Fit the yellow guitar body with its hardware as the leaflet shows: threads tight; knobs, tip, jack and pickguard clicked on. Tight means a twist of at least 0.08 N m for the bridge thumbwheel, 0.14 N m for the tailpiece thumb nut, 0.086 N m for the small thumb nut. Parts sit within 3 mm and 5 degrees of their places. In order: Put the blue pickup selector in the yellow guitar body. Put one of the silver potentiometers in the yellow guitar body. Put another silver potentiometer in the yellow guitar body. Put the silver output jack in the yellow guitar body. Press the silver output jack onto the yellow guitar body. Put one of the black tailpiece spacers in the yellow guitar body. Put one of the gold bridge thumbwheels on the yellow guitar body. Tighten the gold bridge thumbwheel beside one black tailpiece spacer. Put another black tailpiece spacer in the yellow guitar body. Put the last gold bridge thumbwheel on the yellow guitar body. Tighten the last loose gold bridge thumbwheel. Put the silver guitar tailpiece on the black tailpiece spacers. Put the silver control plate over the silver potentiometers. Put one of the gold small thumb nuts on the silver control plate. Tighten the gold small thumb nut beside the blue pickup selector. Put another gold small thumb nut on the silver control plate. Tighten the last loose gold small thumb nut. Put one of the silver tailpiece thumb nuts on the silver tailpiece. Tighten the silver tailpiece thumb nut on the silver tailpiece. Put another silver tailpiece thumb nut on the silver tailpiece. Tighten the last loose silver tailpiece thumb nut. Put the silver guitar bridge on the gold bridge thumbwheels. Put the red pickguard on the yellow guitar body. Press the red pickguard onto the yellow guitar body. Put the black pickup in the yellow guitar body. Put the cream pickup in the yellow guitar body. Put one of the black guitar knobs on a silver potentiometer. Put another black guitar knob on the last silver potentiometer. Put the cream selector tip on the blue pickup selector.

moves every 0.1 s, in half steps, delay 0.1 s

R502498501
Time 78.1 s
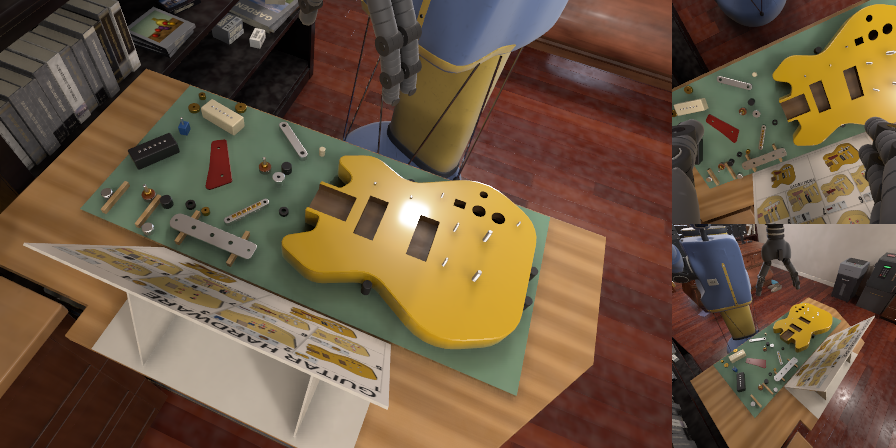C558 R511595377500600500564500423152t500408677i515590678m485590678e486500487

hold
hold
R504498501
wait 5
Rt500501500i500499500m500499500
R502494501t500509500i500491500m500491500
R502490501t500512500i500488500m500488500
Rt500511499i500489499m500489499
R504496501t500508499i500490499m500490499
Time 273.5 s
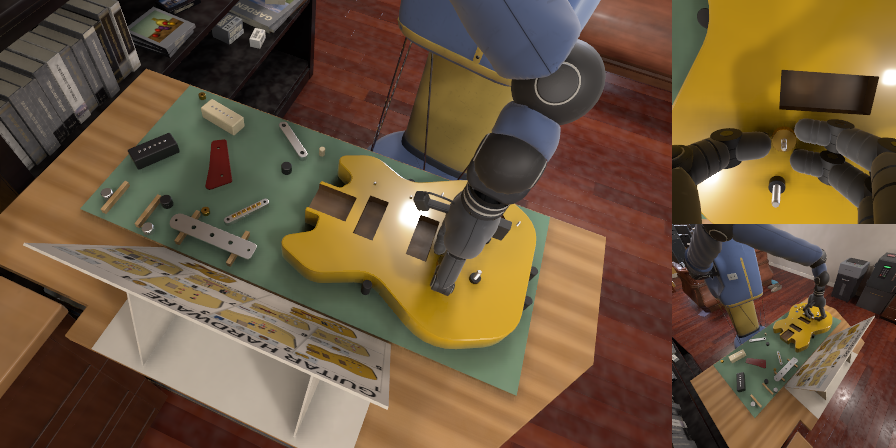C558 R556664334500600501530499595018t500477658i515519661m485517661e508537427

R504502501500388500500i500500499m500501499e540466508
R504504501500388500500
R501502503500416500500t500501501
R502498501499460497500
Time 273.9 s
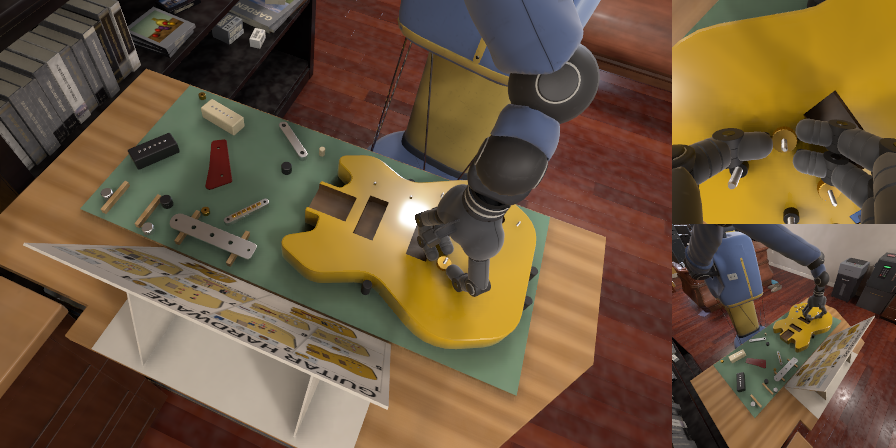C558 R556665334499600501451499587019t500478658i515519660m485519660e517529429

hold
R499498502500500500500
hold
Ri500499500
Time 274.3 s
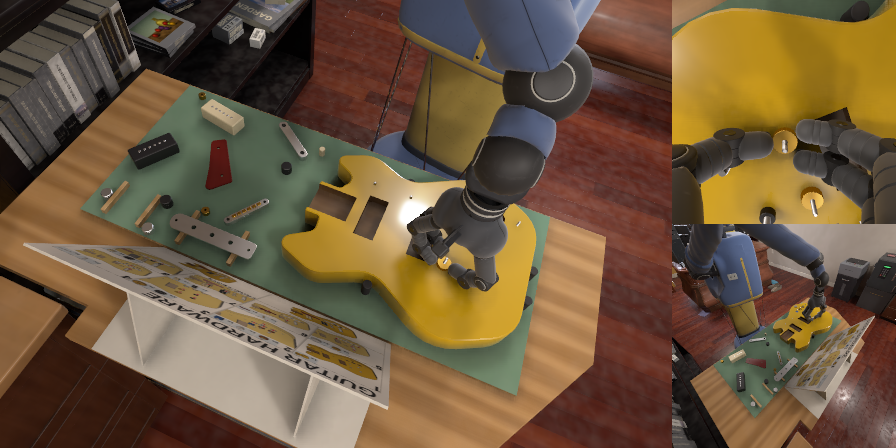C558 R556665334500600500436500577018t500479659i515519660m485520660e518528430

Ri500495500m500495500
hold
R503500503500502500500i500495500m500495500e486516493
Ri500495500m500495500e477522492
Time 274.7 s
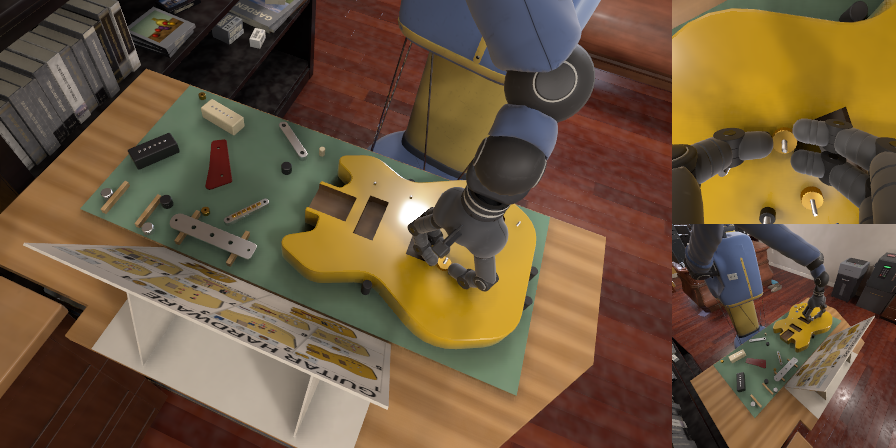C558 R556665334499600500436499577015t500479659i515516660m485516660e519528430

R503500503498502499500i500499500m500495500
Rm500495500
R506500502500510500500t500503498i500498499m500499499
R504500501500520500500t500506497i500495498m500498498
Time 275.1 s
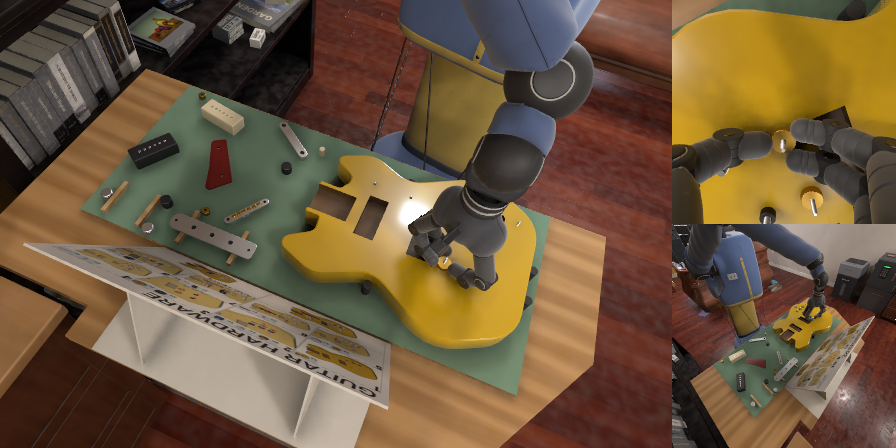C558 R556665334500600499437500578013t500478659i515515661m485512660e515529429

R504500501500546500500t500508496i500493496m500496497
R504500501500580500500
R502500501500602500500t500507498i500493497m500497499
R502500501500608500500t500507497
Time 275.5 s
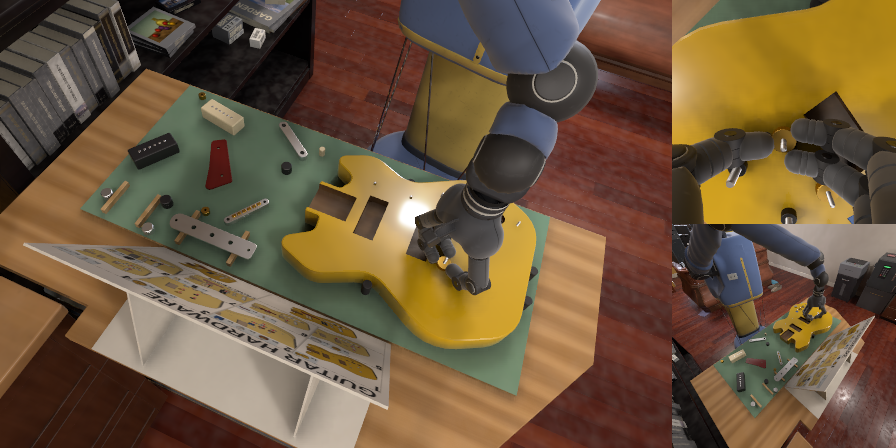C558 R556665334500600500466500594011t500480658i515515661m485512659e511533428

R501500503500608500500i500492496m500496498e469546487
R501500503500608500500
R501500503500602500500
R501500504500594500500e482530491
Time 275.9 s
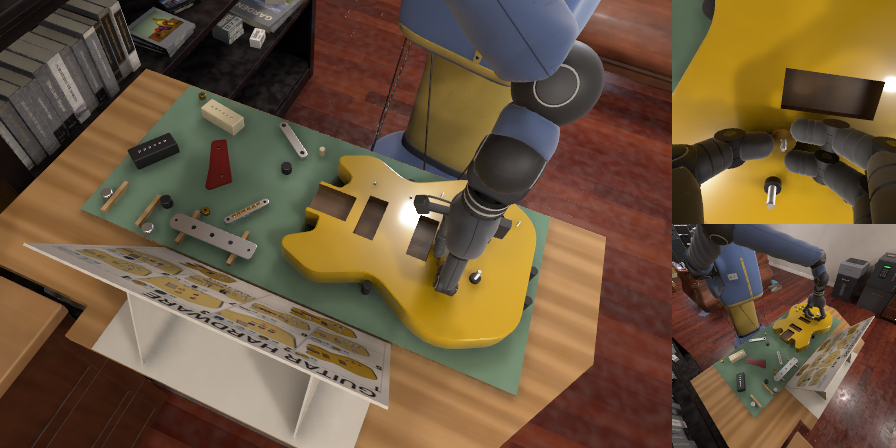C558 R556665334500600500533500594011t500480659i515515661m485512660e504542426

R501500504500592500500
R501500504500598500500e482534491
R500500506498594499500
R500500506500558500500
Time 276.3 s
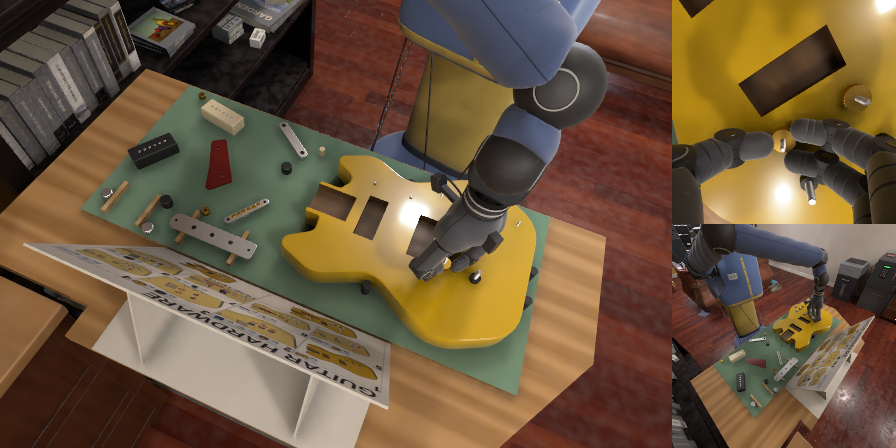C558 R556665334500600500590500543011t500480659i515515661m485511660e500548425

R500500506500522500500
Rt500505498i500494497m500498499
hold
Rt500503499i500496498m500499500
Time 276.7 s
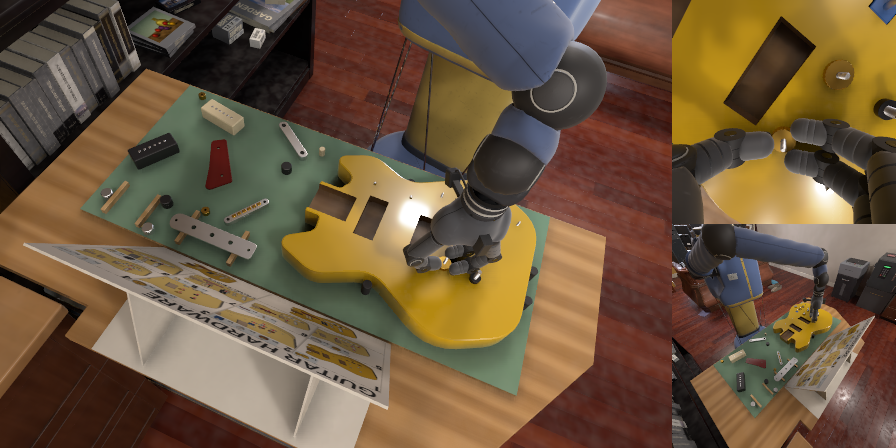C558 R556665334500600500598500518011t500480659i515515661m485512660e498551424

R501498504t500501500i500499500
R501498504500488500500t500499500i500501500m500501500
R501496504500452500500t500498500i500502500m500503500
R501494504502416501500t500497500i500504500m500504500e521468505
R501492504502398501500t500497500
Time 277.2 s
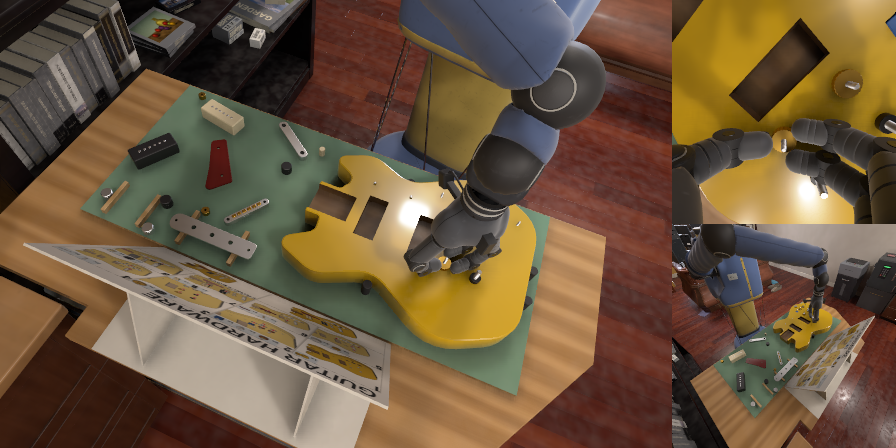C558 R556665334500600500595500532013t500478659i515516661m485513660e499550424

R501492503500394500500t500499500
R500496500500392500500t500502500i500502500m500504500e531462509
R500496500500394500500i500501499
R502498501500392500500t500502500
